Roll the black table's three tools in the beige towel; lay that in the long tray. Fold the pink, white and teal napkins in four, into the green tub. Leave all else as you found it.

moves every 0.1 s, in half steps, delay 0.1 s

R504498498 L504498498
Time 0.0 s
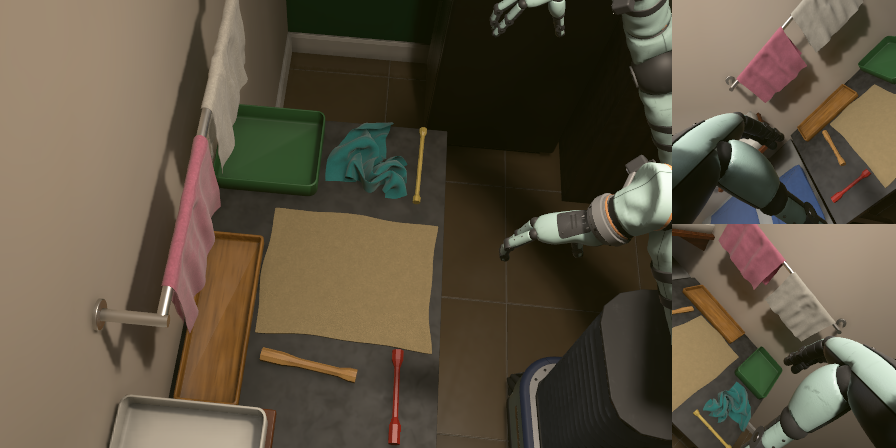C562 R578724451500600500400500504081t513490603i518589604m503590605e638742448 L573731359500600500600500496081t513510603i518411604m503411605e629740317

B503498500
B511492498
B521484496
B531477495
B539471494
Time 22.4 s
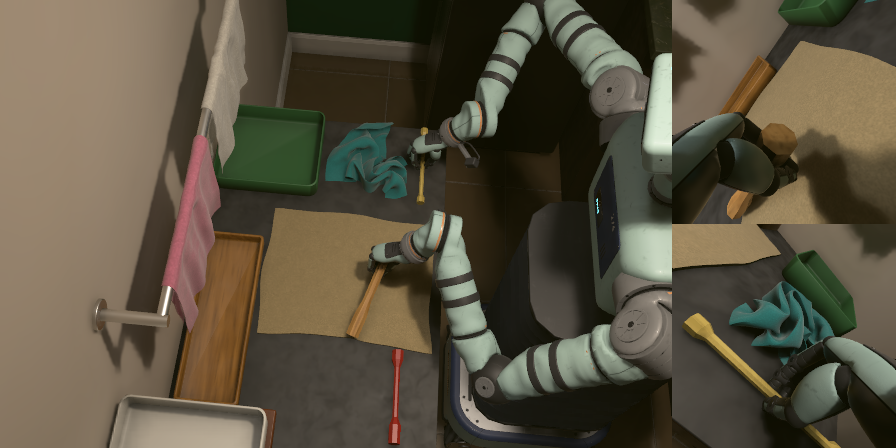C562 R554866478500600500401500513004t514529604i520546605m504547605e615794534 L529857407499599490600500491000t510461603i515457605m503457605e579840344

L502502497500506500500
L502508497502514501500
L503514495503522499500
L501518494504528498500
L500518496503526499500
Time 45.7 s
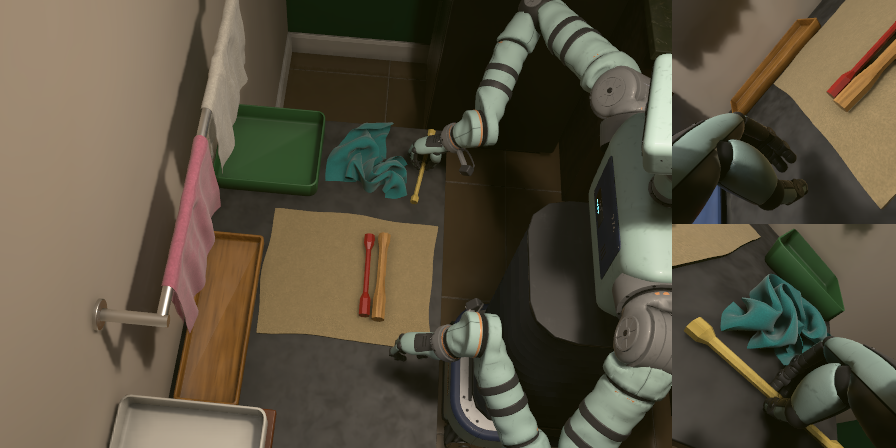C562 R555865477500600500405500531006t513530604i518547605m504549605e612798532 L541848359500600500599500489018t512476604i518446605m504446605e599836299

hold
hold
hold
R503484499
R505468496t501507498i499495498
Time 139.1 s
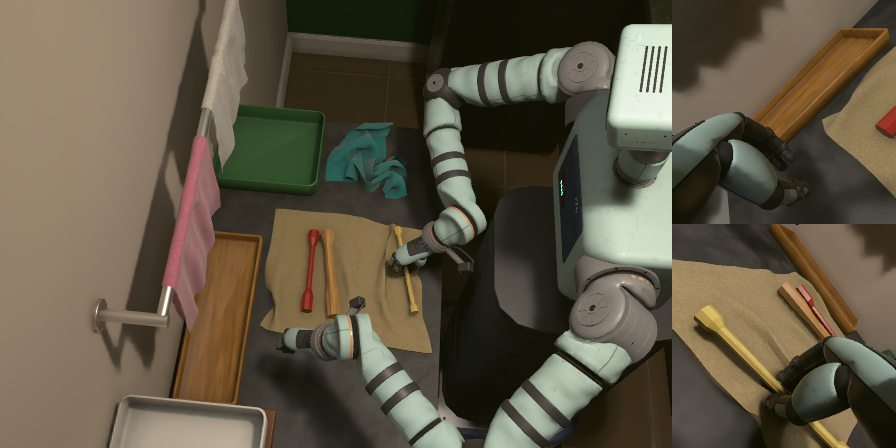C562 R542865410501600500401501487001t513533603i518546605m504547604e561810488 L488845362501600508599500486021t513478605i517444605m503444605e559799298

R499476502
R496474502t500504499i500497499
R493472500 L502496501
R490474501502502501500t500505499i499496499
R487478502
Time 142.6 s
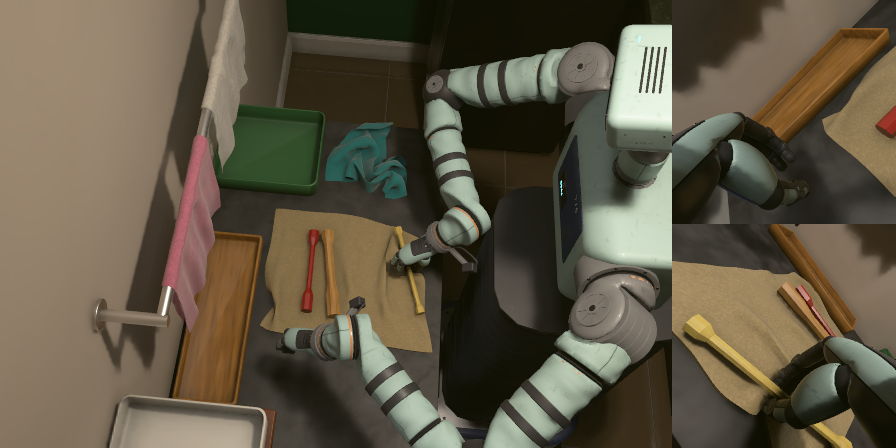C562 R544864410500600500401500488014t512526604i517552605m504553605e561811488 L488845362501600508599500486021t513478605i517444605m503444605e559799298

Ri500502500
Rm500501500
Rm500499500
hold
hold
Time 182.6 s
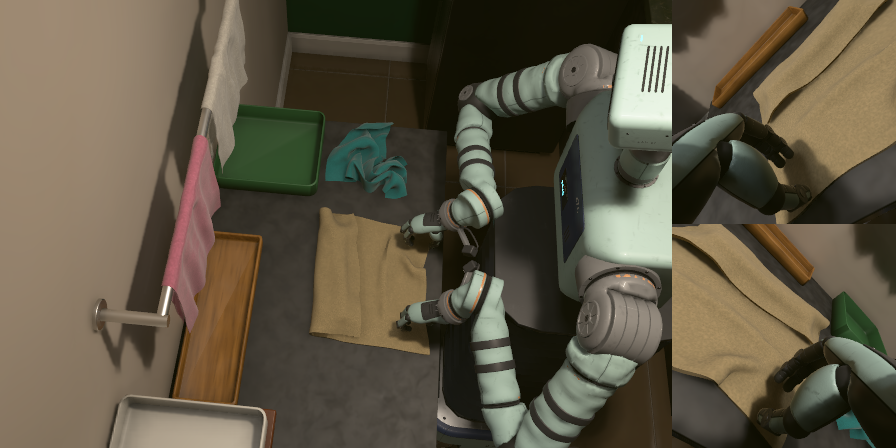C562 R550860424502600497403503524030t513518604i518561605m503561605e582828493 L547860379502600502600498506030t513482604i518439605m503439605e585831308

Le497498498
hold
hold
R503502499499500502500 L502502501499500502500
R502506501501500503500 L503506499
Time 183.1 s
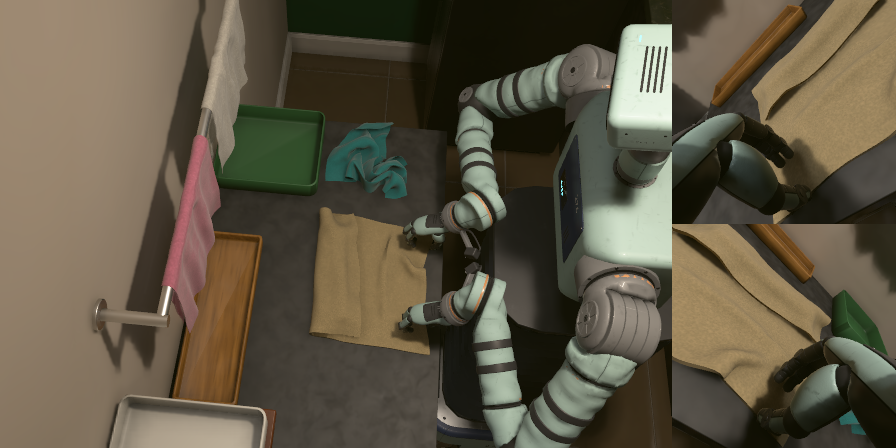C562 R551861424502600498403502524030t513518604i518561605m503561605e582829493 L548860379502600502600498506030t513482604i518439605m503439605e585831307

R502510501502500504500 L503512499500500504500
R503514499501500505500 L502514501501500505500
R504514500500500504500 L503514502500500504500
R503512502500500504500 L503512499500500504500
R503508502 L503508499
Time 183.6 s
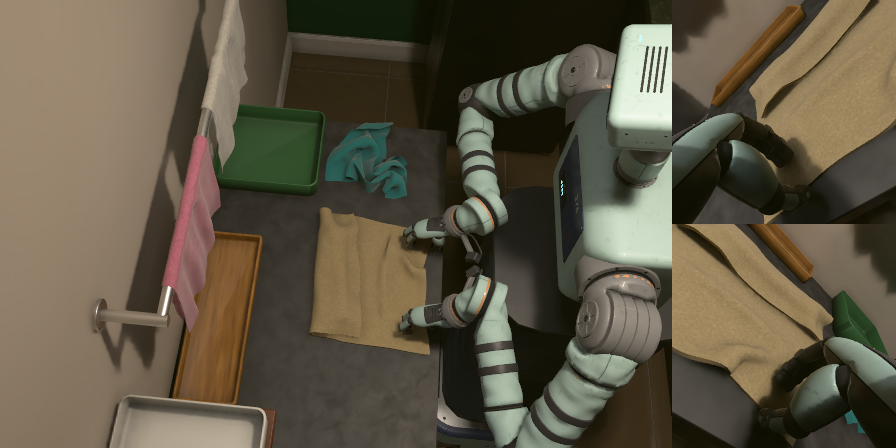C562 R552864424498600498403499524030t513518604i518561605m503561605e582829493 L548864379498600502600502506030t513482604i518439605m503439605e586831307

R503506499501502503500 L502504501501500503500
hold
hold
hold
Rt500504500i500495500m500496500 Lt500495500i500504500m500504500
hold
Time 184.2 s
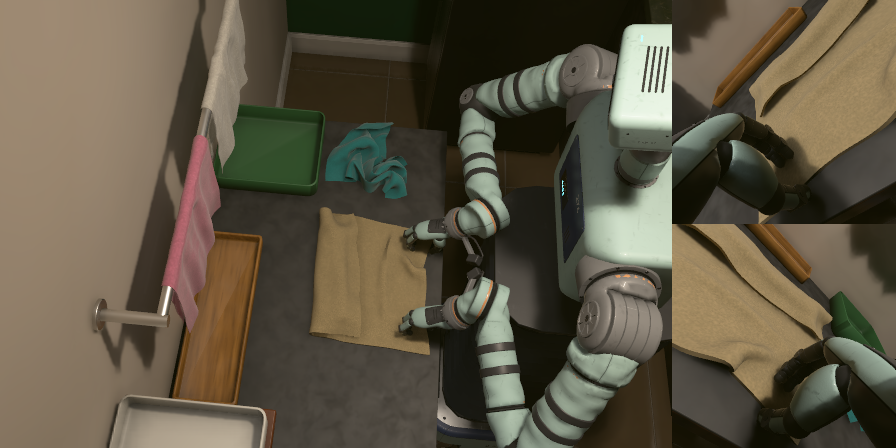C562 R552865424495600499403496525030t513518604i518560605m503561605e583829493 L548865379496600502600504506030t513482604i518439605m503440605e586830306

Ri500495500
Rt500504500i500495500m500496501 Lt500496500i500504500m500504500
Rt500504500i500495500 Lt500496500i500504500
Ri500494500m500496501 L504502500i500504500m500504501
Rt500503500i500494499m500495500 Lt500497500i500504500m500504501
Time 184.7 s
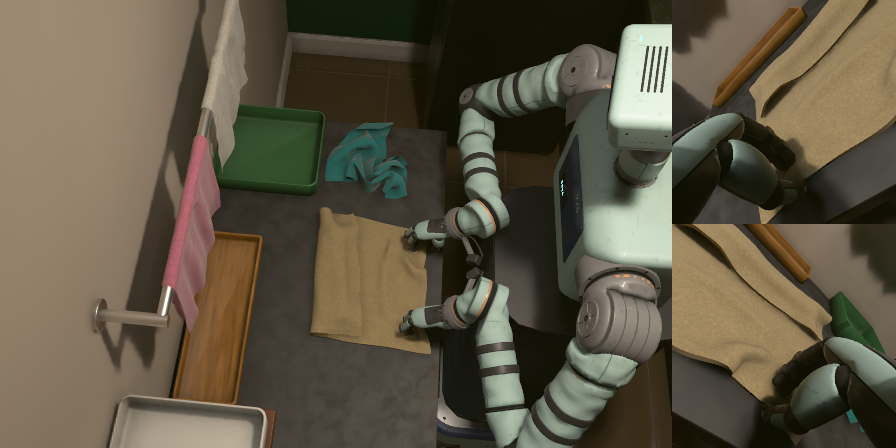C562 R551865424495600499403496525020t513523604i518556606m503556605e583829493 L547865379496600502600504506020t513476604i517443605m503444605e586830306

R504504500t500503500i500493499m500495500 Lt500497500i500505500
Rt500504500m500495500 Lt500496500i500505500m500505500
Rt500504500i500495500m500496500 Li500505500m500505500
Rt500504500i500496500m500496501 Lt500496500i500506500m500505500
Rt500504500i500495500m500496501 Lt500496500i500506500m500505500
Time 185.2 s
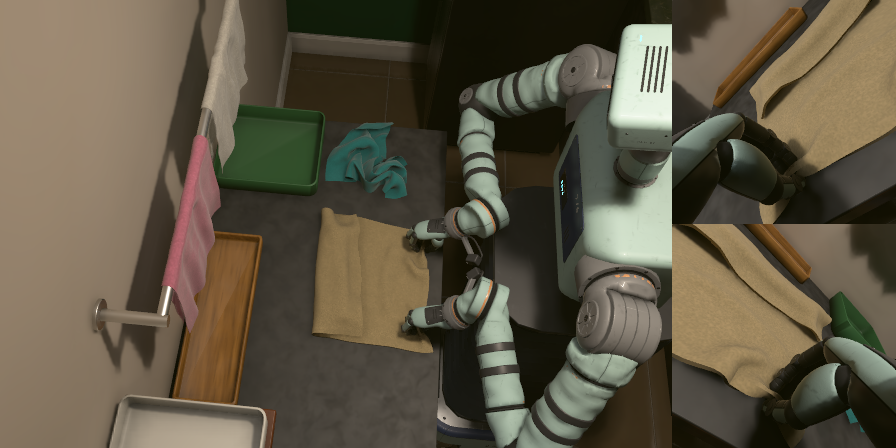C562 R551865424495600499403496525009t513528604i518549605m503549605e582829493 L547865379496600502600504506010t513472604i518448606m503449605e586830306

Rt500505500i500499500m500496501 Lt500496500m500505500
Rt500506500m500501500 Lt500494500i500502499m500505500
Rt500507500 Lm500506500
Rt500508499 Lt500495499i500505499m500501500
Rt500509499 Lt501490497i500509498m500503499
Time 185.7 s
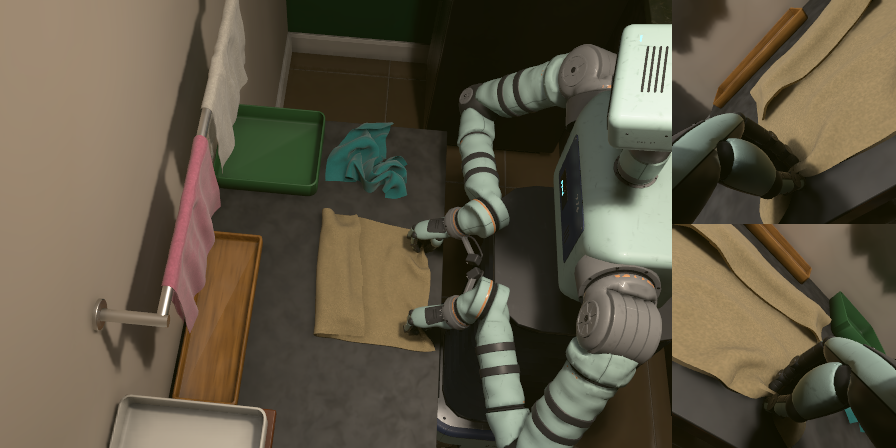C562 R551865424495600499403496525005t513531606i518548606m503548605e583829493 L547865379495600502600504506006t513470606i518450606m503454606e586830306

Ri500497499 Lt502484494i499513496m500505497
Rt501511496i500492497m500497499 Lt502480492i499515495m500507497
Rt501518493i499487495m500494498
Rt502522492i499484495m500492498
Ri499485495 Li498512495
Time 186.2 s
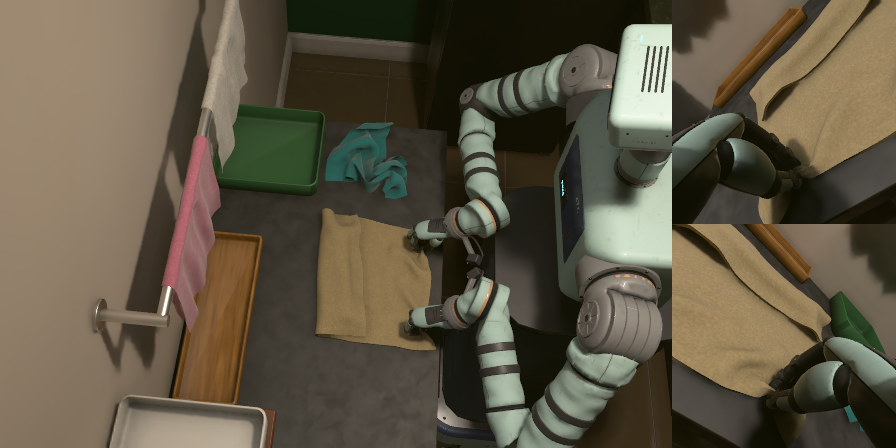C562 R552865424496600499403496525002t513534606i518548606m503548605e583829493 L548865379496600502600504506002t512469605i518455606m503455605e586830306

hold
Rt502523491i499485494
Rm501493497
hold
Ri496488495
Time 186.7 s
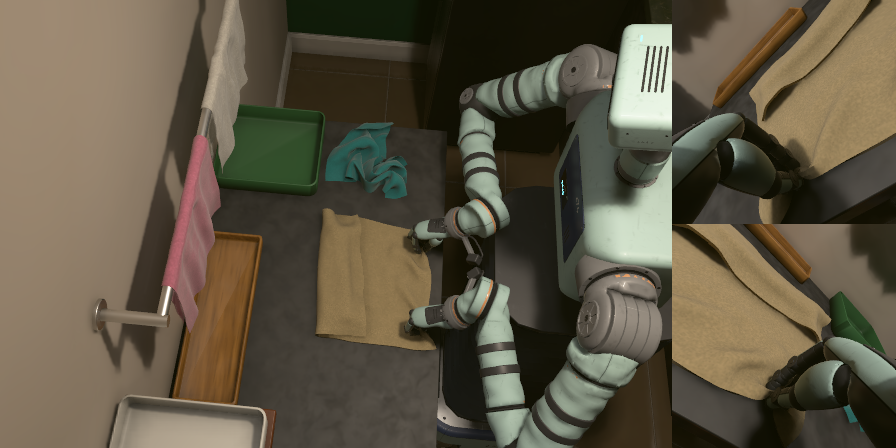C562 R552865424495600499403496525000t513535606i521545606m503547605e583829493 L548865379496600502600504506002t511469605i517455606m503455605e586830306

hold
R503498499499498497500 L501498498499500497500
R500488500499496495500i496488495 L500490500499500495500e493498500
R495476501498496492500 L497478501501502491500
R494464503496496491500e487488506 L493468500503504490500
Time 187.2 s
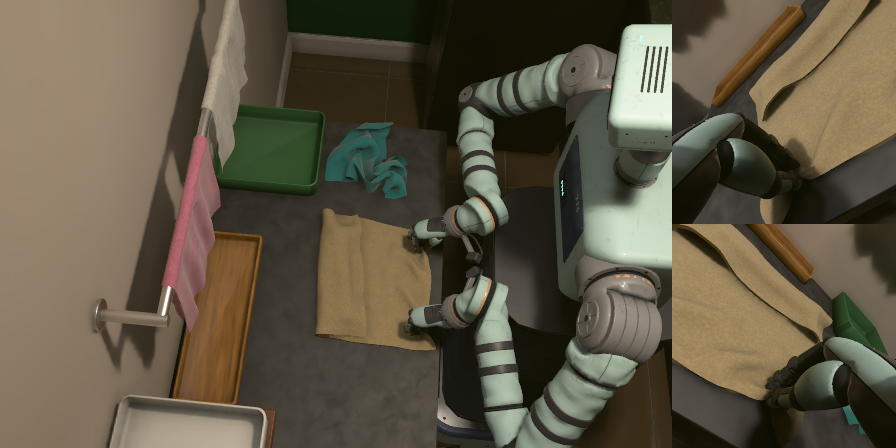C562 R551864424498600498403499523000t512535606i520545606m504547605e582828493 L547864379499600502600501506002t511469605i517455606m503455605e585830306

R492460502496496491500e484486507 L490464501503504490500i500512495
R490460501496494491500 L492464502502504489500
R489460503496494491500 L490464501501502491500t503480492
R486462504498496492500 L487466502500502493500
R484462504499496495500 L486468504501504494500
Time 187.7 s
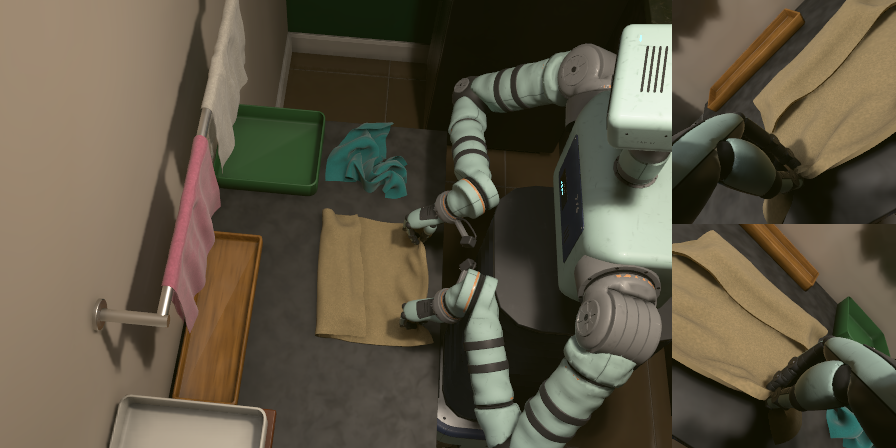C562 R548853425507600495402508518000t512535606i519545606m504547605e579825495 L545855379508600504600492503001t512469605i518456606m503455605e582829307

R481464505499496495500 L485468503501504494500
R481464505499496495500 L483470502500502496500
R481466505499496495500 L482472503500502496500
R478468506499494495500 L482472503500502496500
R475468506498494496500 L481472505501502494500
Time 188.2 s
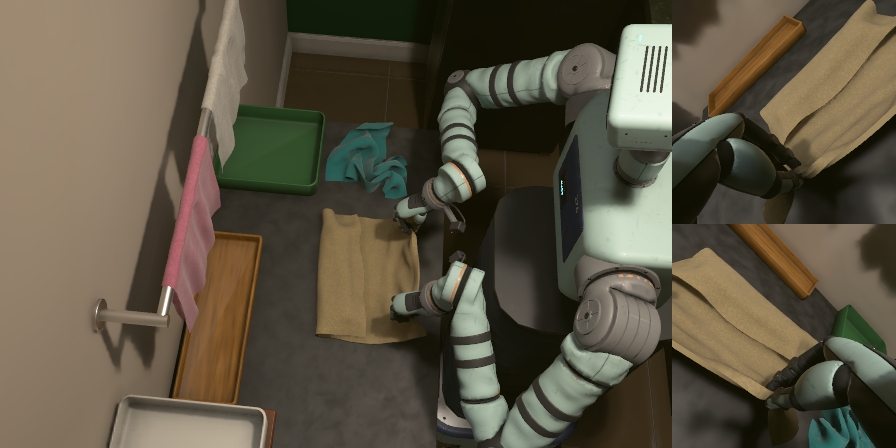C562 R543844426513599494402514514000t512535606i519545606m504546605e574821495 L540847380513599505599486500001t512469605i518456606m503456605e576828310

R475468506498496496500 L479474504501502494500
R475470506499496495500 L477474503500502496500
R473472507 L475476504500502496500
R471474506499498497500 L475476504
R471474506 L476476505499502497500
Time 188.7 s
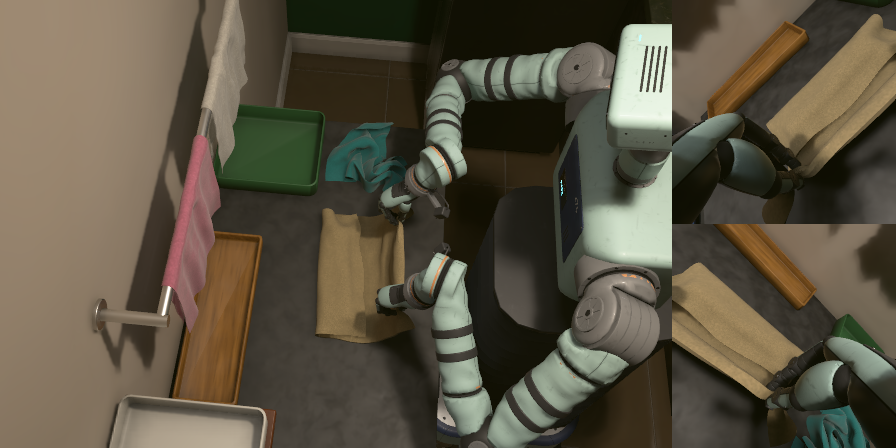C562 R535837427517598493402518510000t512535606i519545606m504546605e568814497 L533841381519598505598481498001t512469605i518456606m503456605e569824313

R471476506498498499500 L475478504
R469476505498498499500 L475478504501502498500
R468476507501498498500 L475480504501502498500
R468478507501498498500 L474480505501502498500
R468480507 L472482504
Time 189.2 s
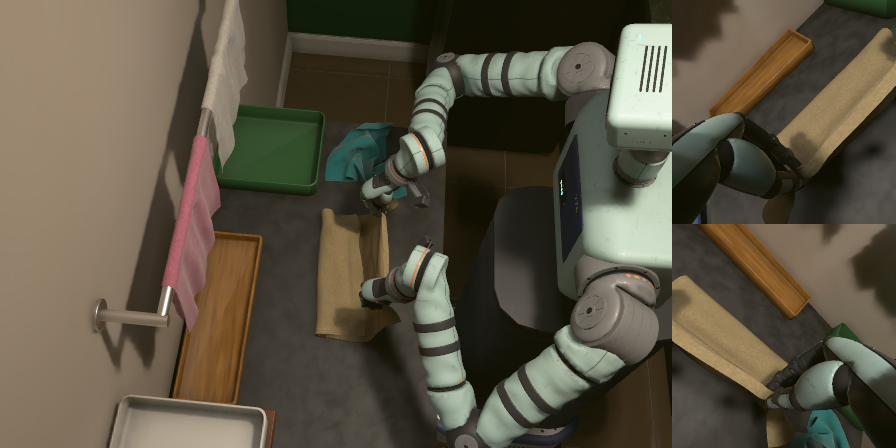C562 R526831429520598493402520508000t512535606i519545606m504546605e564809497 L525836382521598505598479496001t512469605i518456606m503456605e562820315

R468482507498498499500 L472484504499502497500
R466484506500496500500 L472484504
R466486506501496498500 L472488504499500497500
R464488507e492498486 L472490504
R464492507e493504484 L472492504501502498500
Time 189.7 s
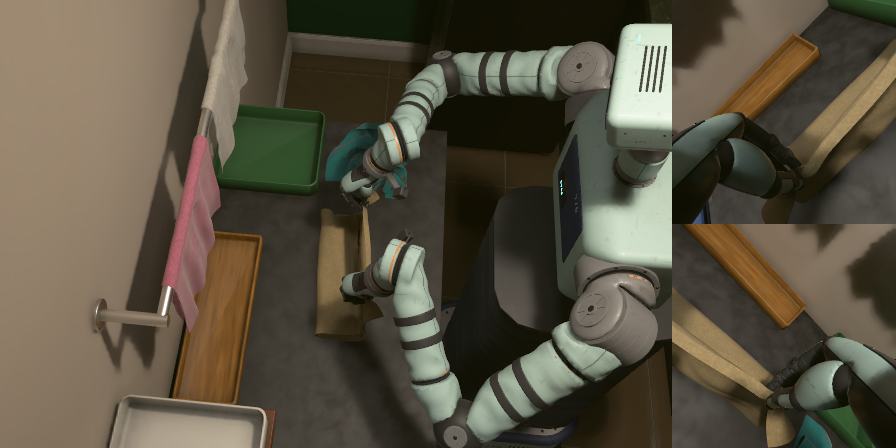C562 R516827431522597494403522506000t512535606i519545606m504546605e561806495 L517832383524597504597476496001t512470605i518456606m503456605e556816317

R464498507498498499500 L470496503499502497500
R464500507499498497500 L470500503499500497500
R464500507 L469500505499500497500
R464504507500500500500 L472502504500500496500e493502524
R466506506500498500500 L472504504500500496500
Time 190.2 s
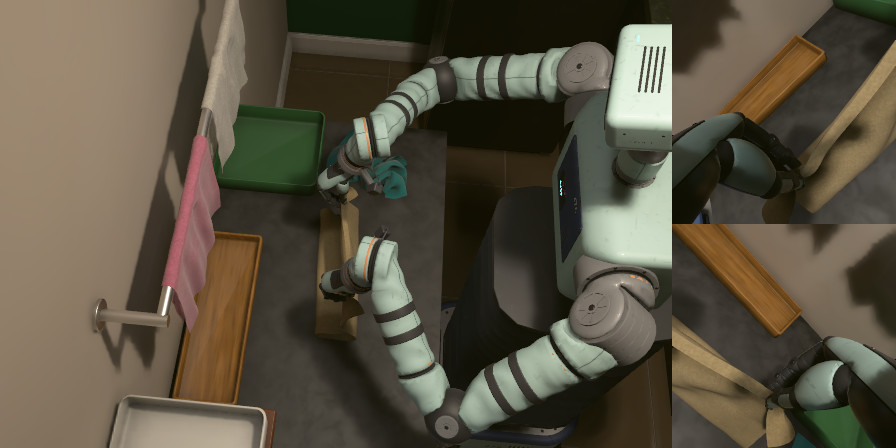C562 R505828432524597493403525505000t512535606i519545606m504546605e559806491 L508833384528596504596473495001t512470605i518456606m503456605e553814322

R469506505500498500500 L475504504499500497500
R472506504 L478504501499500497500
R479506504500500500500 L484504500
R486504504 L490504501500500500500
R494500503500500500500 L496502500
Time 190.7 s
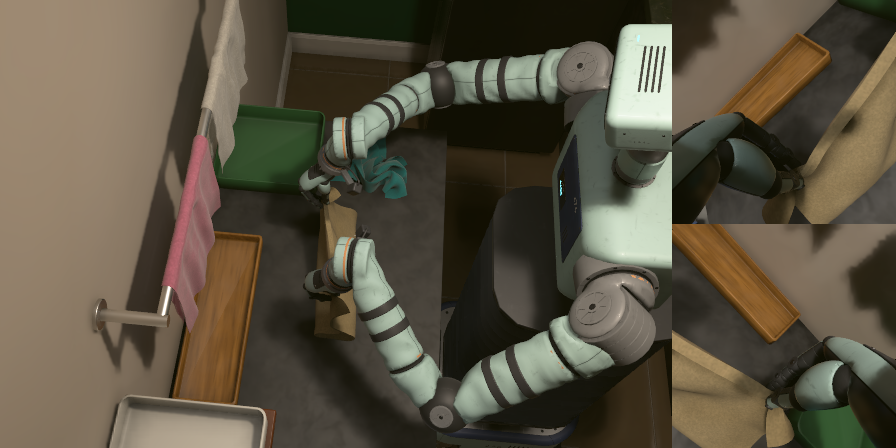C562 R497830433526596493403526504000t512535606i519545606m504546605e557805487 L501834385531595504595469495001t512470605i518456606m503456605e551814326

L500498500
hold
hold
R496502502 L497502501
R487508502501500498500 L490506501499500497500
R479512504 L483512502499500495500
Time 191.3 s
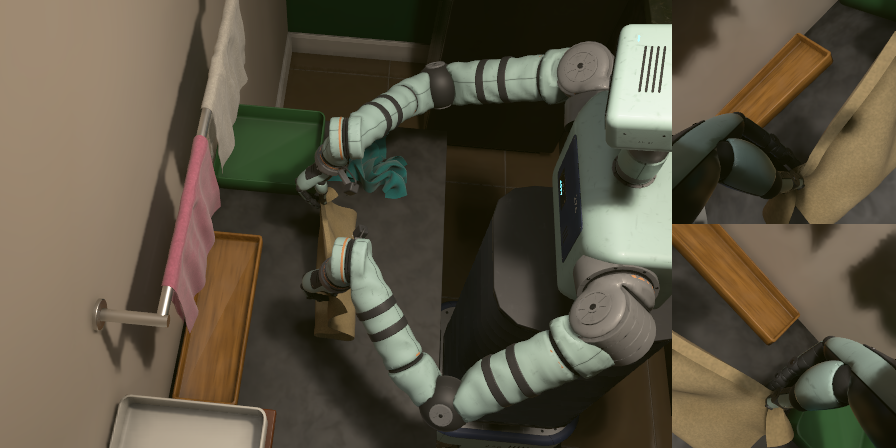C562 R496831433526596493404526504000t512535606i519545606m504546605e557805487 L500835385531595504595469495001t512469605i518456606m503456605e551814327

R476516505499500497500 L478516501499500495500
R476520505 L478518501500500496500
R478522506501500498500 L481518501500500496500
R481524505501500498500 L481520501500500496500
R482526503 L483522502500500496500
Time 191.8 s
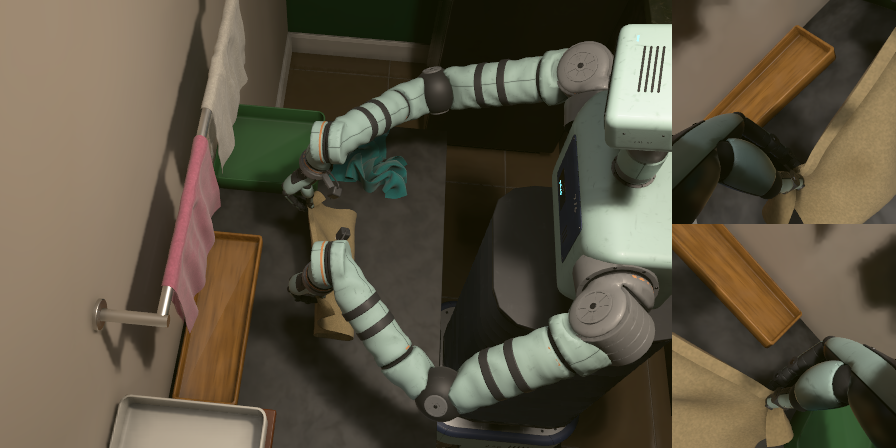C562 R489836434529596493404529504000t512535606i519545606m504546605e555804483 L494840386536593504593464495001t512469605i518456606m503456605e549813331

R482528503500500500500 L486524501498500496500
R484528504501500498500 L487524499498500496500
R486528504501500498500 L488524500499500497500
R489530503 L490526501499500497500
R491530504498500499500 L491526499499500497500
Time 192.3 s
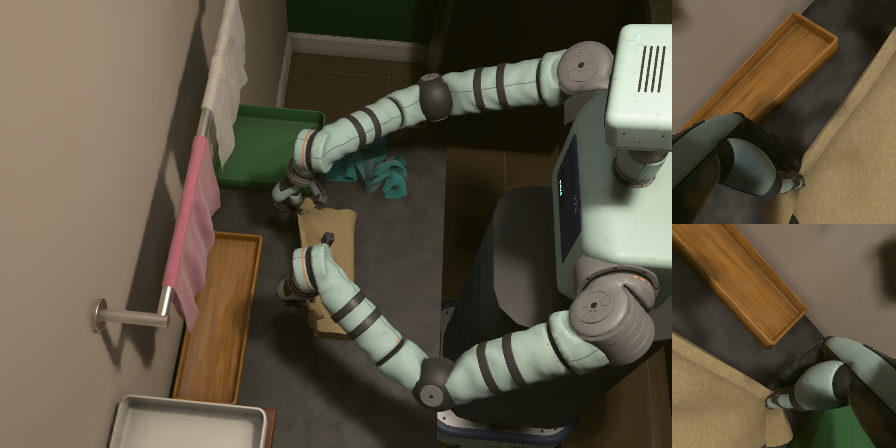C562 R484845434531595494405531503000t512535606i519545606m504546605e554804478 L490847387541591503591459495001t512469605i518456606m503456605e548813335

R494532503499500497500 L493526500499500497500
R496532502 L497528501500500496500
R501532503 L500528500
R503534502500500500500 L503528499499500497500
R505534503501500498500 L505528499499500497500
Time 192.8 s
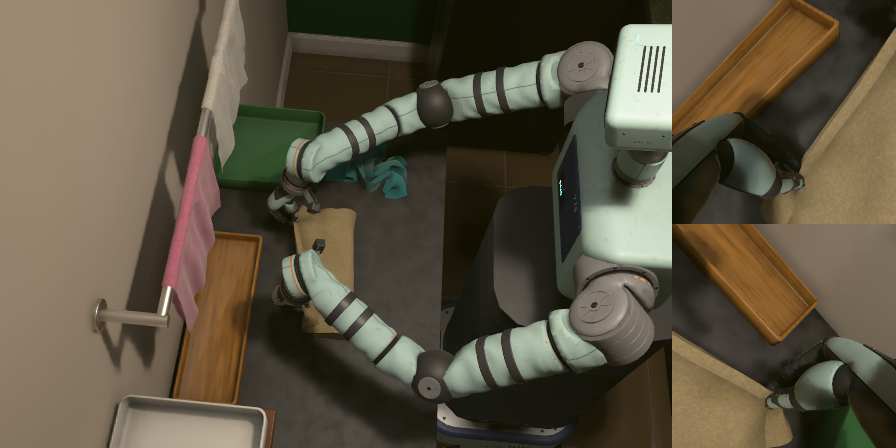C562 R482854435533594493406533503000t512535606i519545606m504546605e554805475 L487855387544590503590456495001t512469605i518456606m503456605e547813338

R508528502 L505526499499500497500
R508524502 L505522499
R508518502500500500500 L504516500
R506512501 L505510499500500500500
L505504499
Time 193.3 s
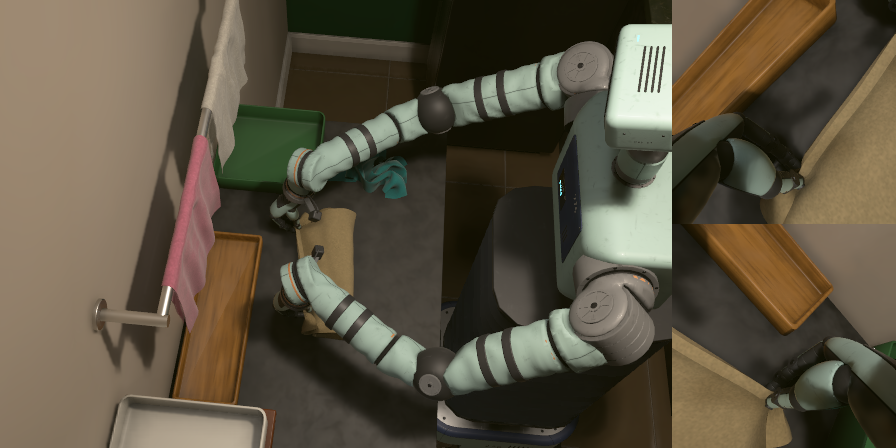C562 R483862435534594493406534503000t512535606i519545606m504546605e555808474 L488862387546588503588454495001t512469605i518456606m503456605e548814340

hold
hold
hold
hold
R502498501t502517494i498491496m500497499 L500496500t502484494i499508496m501502498
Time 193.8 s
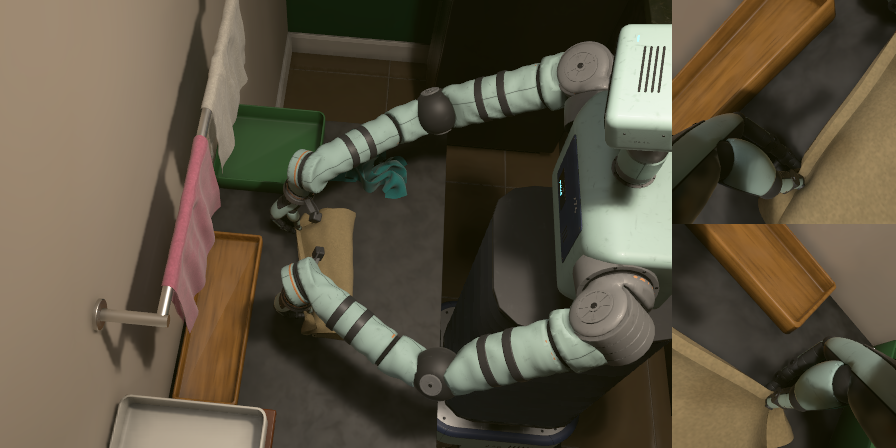C562 R483863435534594493406534503000t512535606i519545606m504546605e555808473 L488863387547588503588454495001t512469605i518456606m503456605e549815340

R499498502t501502498i498501499m500504500 L498496499t501496498i499498499m501494500
R497496501t500488499i499512500m500511500 L498496499499500502500t500508499i500488499m500488500
R497496501t501487499i499513500m500512501 L496494500500500504500t500511500i499487500m500487501
R499496502t500485498i499512499m500510500 L496494500t500513500i500488500m500490501
R499494502t500491499i499505499m500504500 L497494501501500503500t500507500i500494500
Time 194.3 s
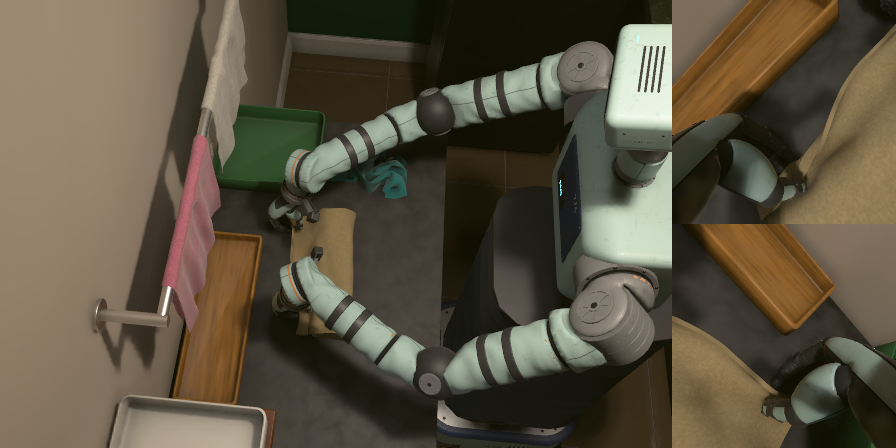C562 R481863435534594494406534503019t513525605i518556606m503557605e555807472 L487862387545589503589455495020t513476605i518444605m503444605e548814340

R498494499t500496500 L497494501500500504500t500502500i500499500m500499500
R500494500499500502500i500499500 L497494501
R500494500t500501500 L500494500501500503500
Rt500501500 L502494501
R503494499 L500496500
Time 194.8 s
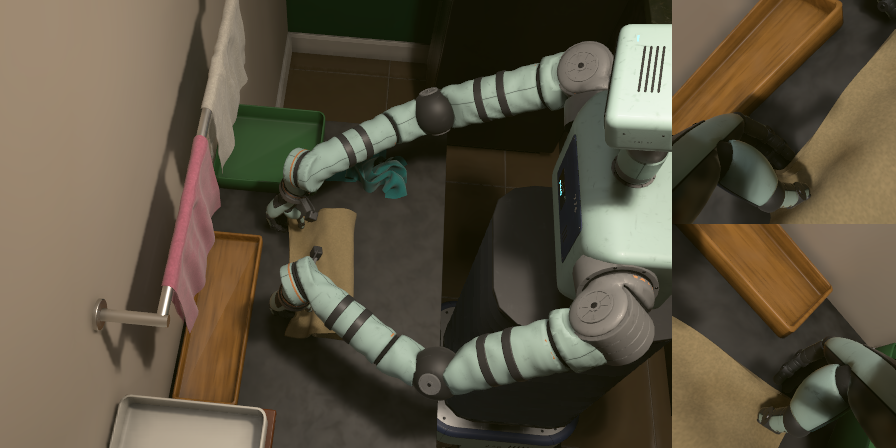C562 R480862435533594493406533503027t513520604i518559605m503559605e554806472 L486862387543590503590457495026t513480605i518441605m503441605e548814340

hold
L502496501
hold
hold
hold
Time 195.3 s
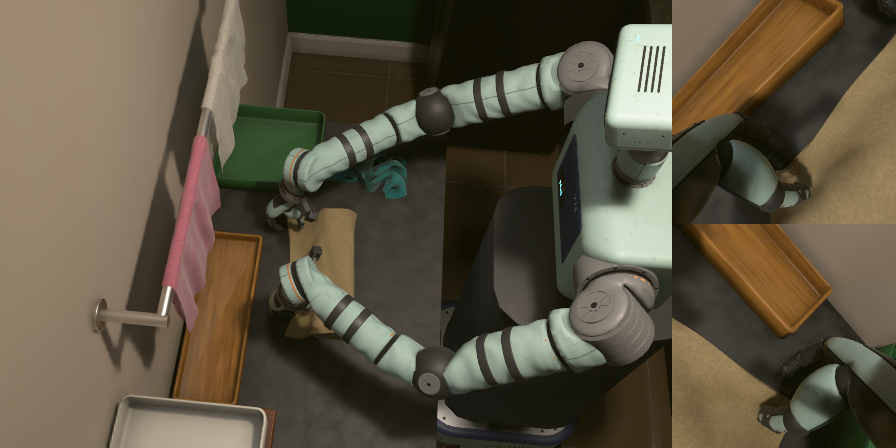C562 R480862435533594493406533503026t513520604i518558605m503559605e554806472 L485862387543590503590457495026t513480605i518441605m503441605e548814340

R503488499500502504500t500496500i500504500m500503500 L503488499501500505500t500502500i500498500m500498500
R504478500499502509500t500491500i500509500m500509500 L503478499501500510500t500508500i500493500m500492500
R507468500498500511500t500489500i500511500m500511500 L503470499503500515500t500512500i500489500m500488500
R508462498497500512500t500491500 L504464500503500518500
R511462497499500513500 L507462500504498516500i500494500
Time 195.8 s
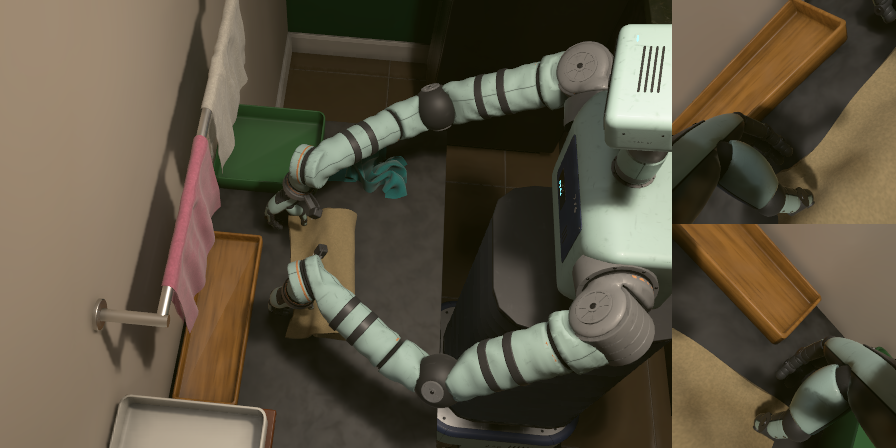C562 R481857435527596492404527503044t513512604i518568605m503568605e556808476 L485857387534594505594466495043t513488605i518433605m503433606e549815337

R514462496500500512500i500502500 L509462501503498515500
R517464494498500511500 L512464500501498514500
R521466496498500511500 L513466501503500515500
R526468495499500509500 L518468501503500515500
R528470496499500509500 L521470500501498514500
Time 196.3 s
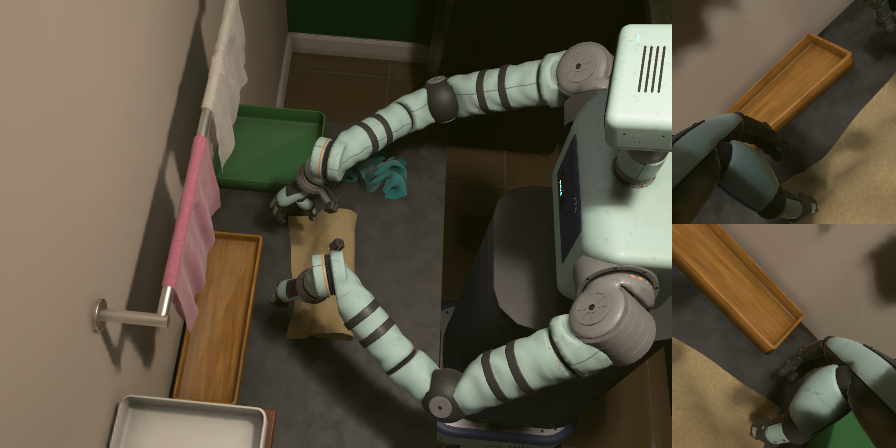C562 R485848434515598491401516503050t513508604i518570605m503571605e559810482 L487848387519598507598481495050t513492605i518429605m503429605e552817331

R526474495499500509500 L520476502500498512500
R524480495499500506500 L518480501501500510500
R518486497 L513484501501500505500
R514490496499500502500 L509488501501500503500
R508494498 L506494501501500503500
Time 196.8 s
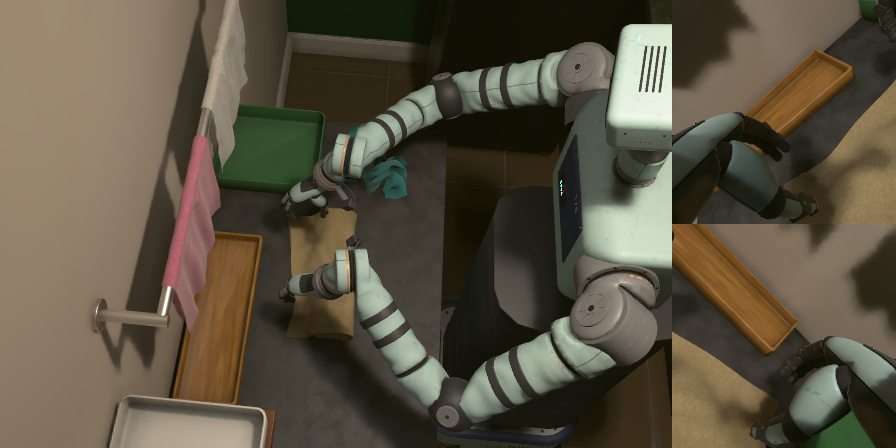C562 R490843432509599491401510504050t513508604i518570605m503571605e562813487 L491843388510599508599490496050t513492605i518429605m503429605e555819328

L504496500
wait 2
R503496499
hold
Re495502501 Le497508505
R502494501e492508502 Le493512505
Re490514501 L502496501e489516503
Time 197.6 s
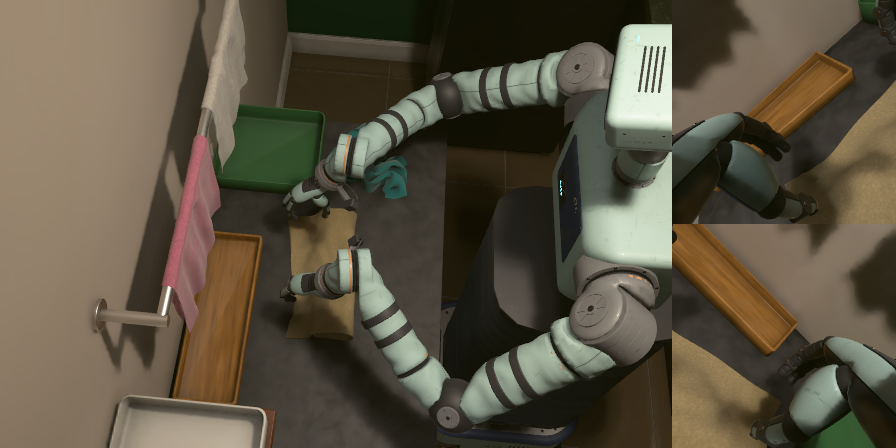C562 R491843432509599490400509504050t513508604i518570605m503571605e562813487 L491843388509599509600491496050t513492605i518429605m503429605e555820328

Re488516500 Le486518504
Re487520502 L503494499e485522503
R503494499e485522503 Le482524503
Re483524502 Le481526505
Re481526501 L502494501e478528506
